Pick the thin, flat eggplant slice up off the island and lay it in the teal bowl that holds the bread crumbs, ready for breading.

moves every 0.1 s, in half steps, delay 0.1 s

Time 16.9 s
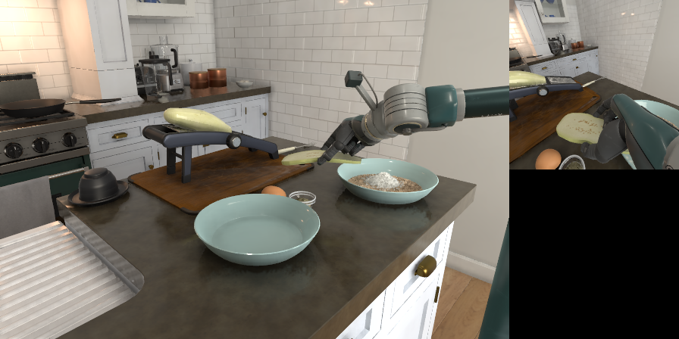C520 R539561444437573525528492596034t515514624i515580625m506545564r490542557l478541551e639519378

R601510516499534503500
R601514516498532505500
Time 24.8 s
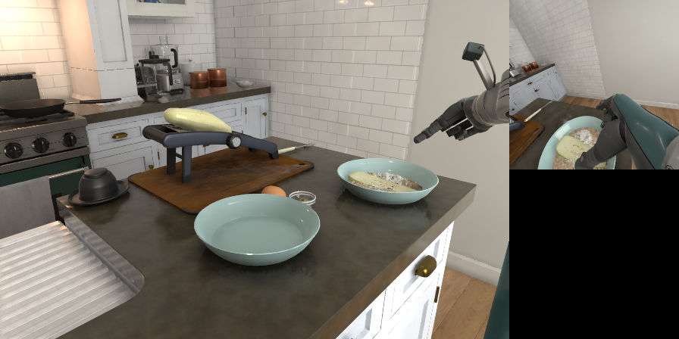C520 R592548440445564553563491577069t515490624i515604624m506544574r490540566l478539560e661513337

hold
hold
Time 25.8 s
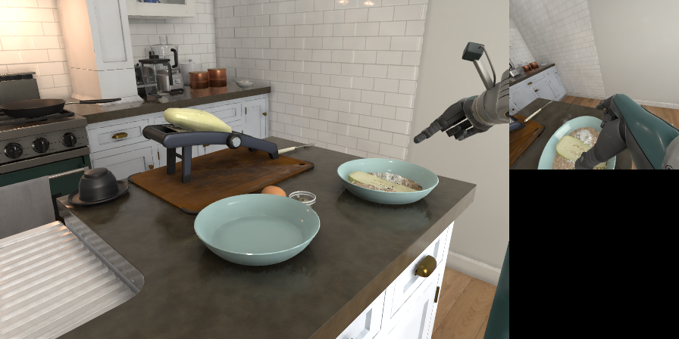C520 R592548440445564553563491577069t515490624i515604624m506544574r490540566l478539560e661513337

hold
hold
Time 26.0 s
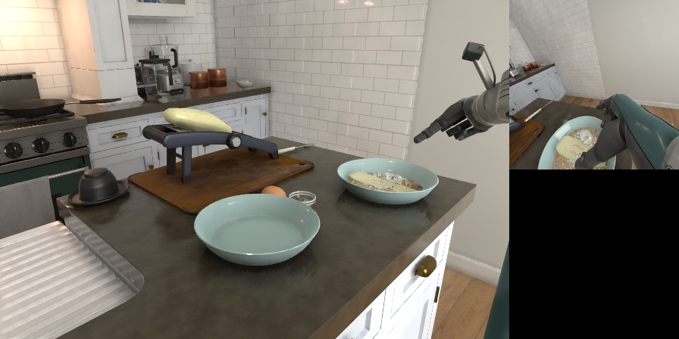C520 R592548440445564553563491577069t515490624i515604624m506544574r490540566l478539560e661513337

hold
hold
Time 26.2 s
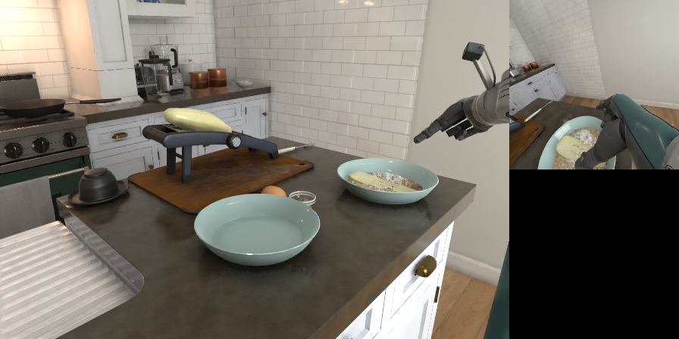C520 R592548440445564553563491577069t515490624i515604624m506544574r490540566l478539560e661513337

hold
hold
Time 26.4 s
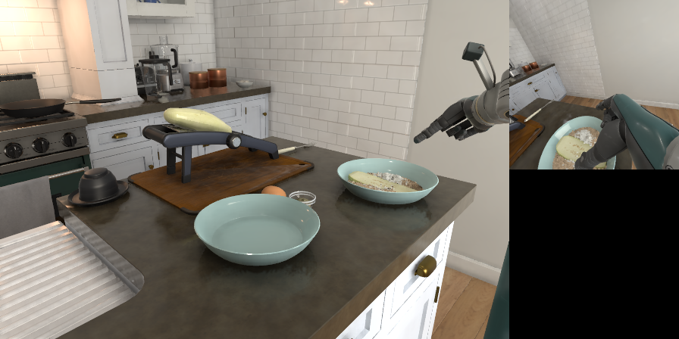C520 R592548440445564553563491577069t515490624i515604624m506544574r490540566l478539560e661513337

hold
hold
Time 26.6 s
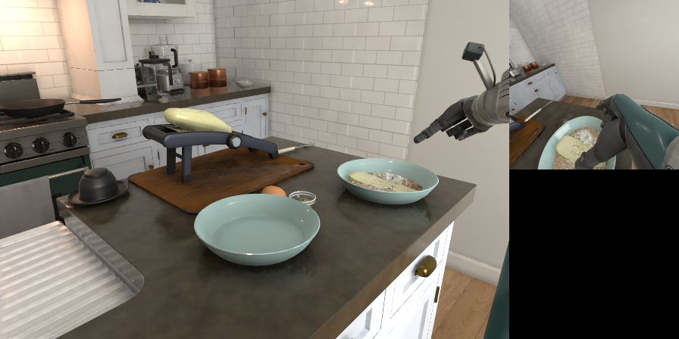C520 R592548440445564553563491577069t515490624i515604624m506544574r490540566l478539560e661513337

hold
hold
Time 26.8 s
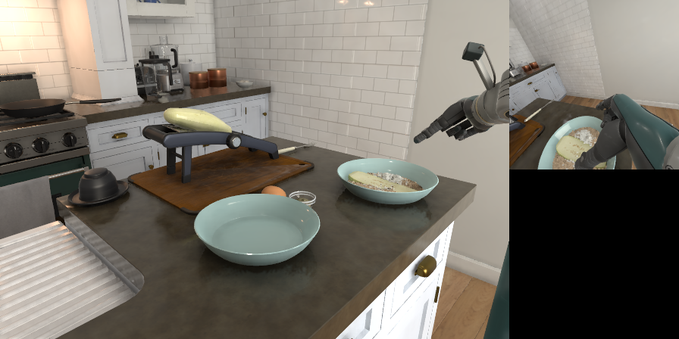C520 R592548440445564553563491577069t515490624i515604624m506544574r490540566l478539560e661513337

hold
hold
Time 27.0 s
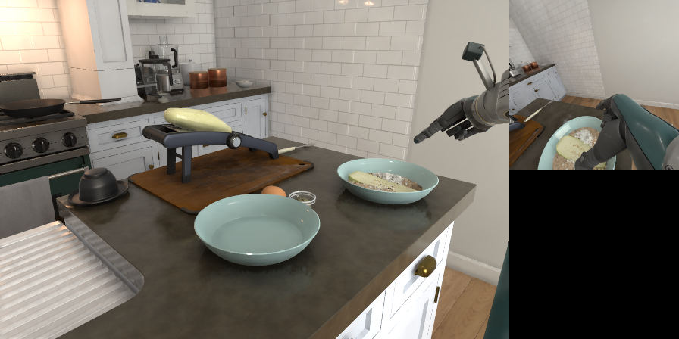C520 R592548440445564553563491577069t515490624i515604624m506544574r490540566l478539560e661513337

hold
hold
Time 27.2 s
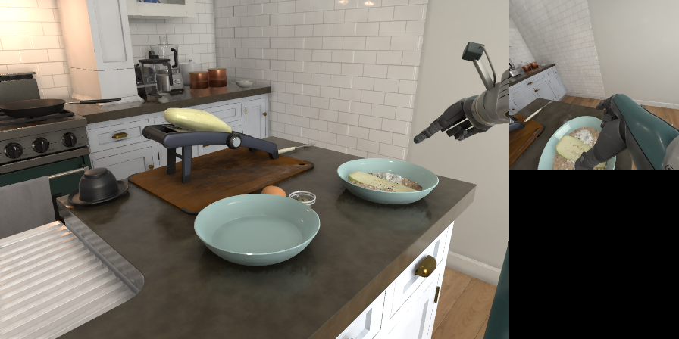C520 R592548440445564553563491577069t515490624i515604624m506544574r490540566l478539560e661513337

hold
hold
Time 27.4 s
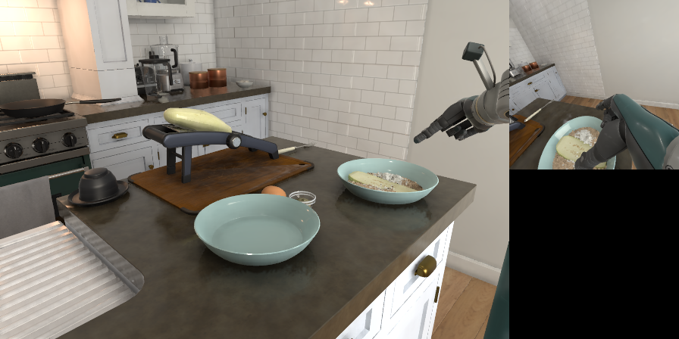C520 R592548440445564553563491577069t515490624i515604624m506544574r490540566l478539560e661513337

hold
hold
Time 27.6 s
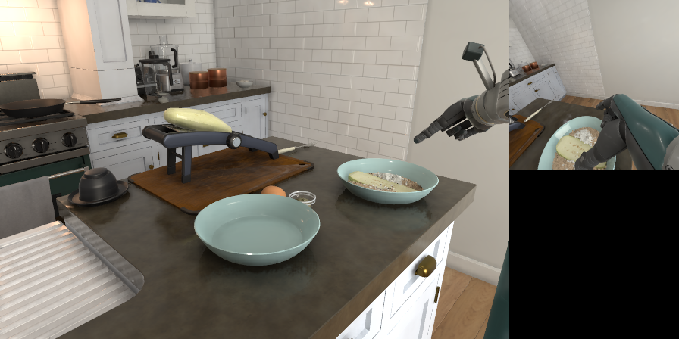C520 R592548440445564553563491577069t515490624i515604624m506544574r490540566l478539560e661513337

hold
hold
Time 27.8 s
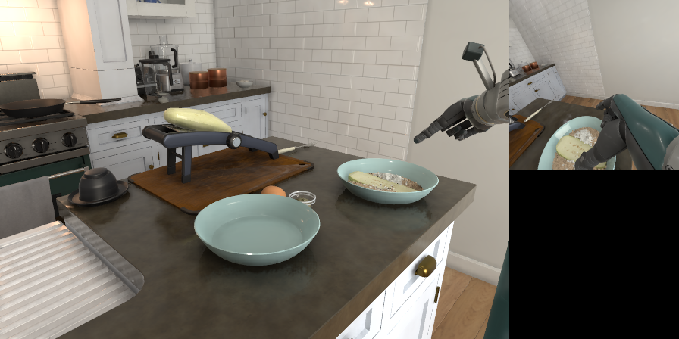C520 R592548440445564553563491577069t515490624i515604624m506544574r490540566l478539560e661513337

hold
hold
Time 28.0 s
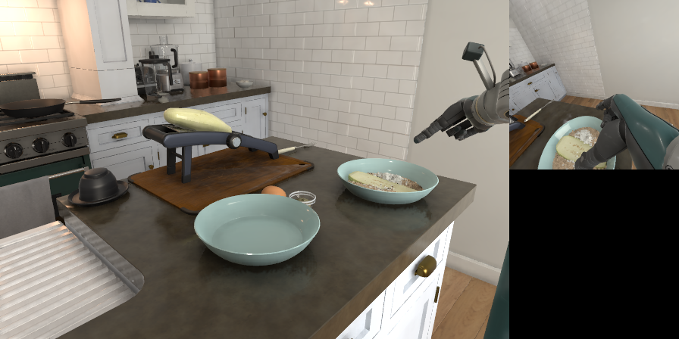C520 R592548440445564553563491577069t515490624i515604624m506544574r490540566l478539560e661513337

hold
hold
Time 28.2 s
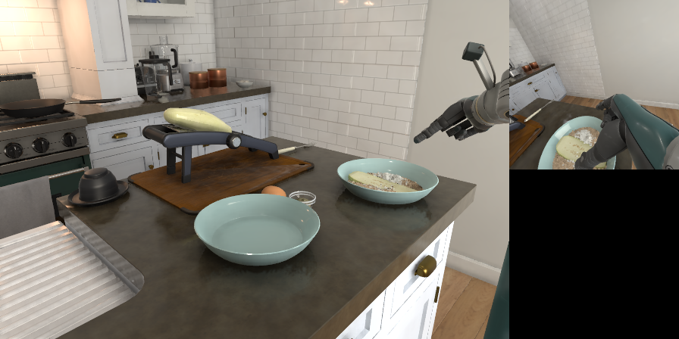C520 R592548440445564553563491577069t515490624i515604624m506544574r490540566l478539560e661513337

hold
hold
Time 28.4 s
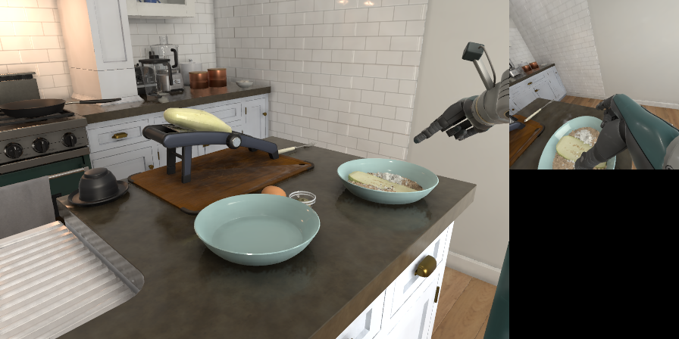C520 R592548440445564553563491577069t515490624i515604624m506544574r490540566l478539560e661513337

hold
hold
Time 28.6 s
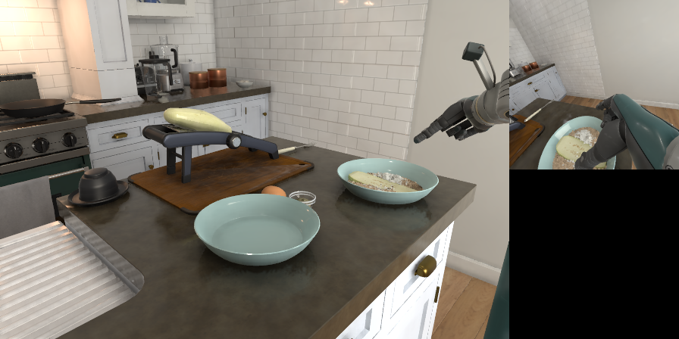C520 R592548440445564553563491577069t515490624i515604624m506544574r490540566l478539560e661513337

hold
hold
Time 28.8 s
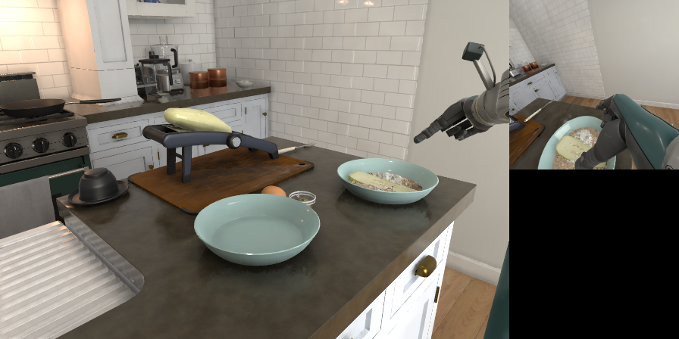C520 R592548440445564553563491577069t515490624i515604624m506544574r490540566l478539560e661513337

hold
hold
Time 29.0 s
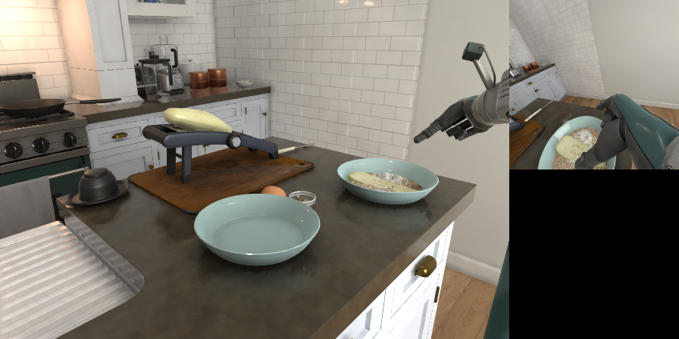C520 R592548440445564553563491577069t515490624i515604624m506544574r490540566l478539560e661513337

hold
hold
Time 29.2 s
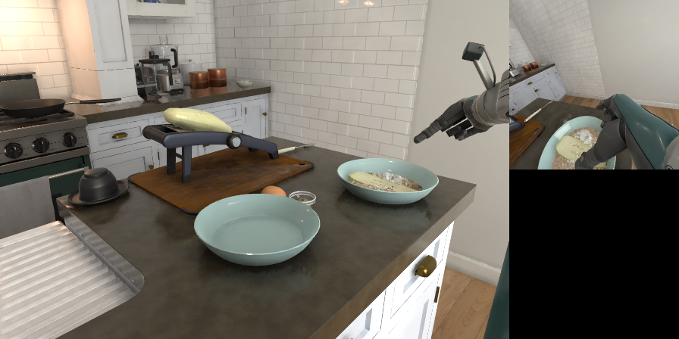C520 R592548440445564553563491577069t515490624i515604624m506544574r490540566l478539560e661513337

done
